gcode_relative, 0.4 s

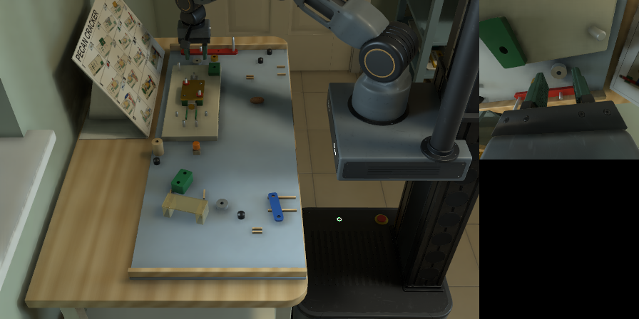R 565 -315 54, 0 0 -100, 100 1 0, 43. Base. Camera 375 1151 1025, 3 -71 -70, -100 -2 -2

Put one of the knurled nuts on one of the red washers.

G91 G1 X-0.2 Y1.4 Z-10.5
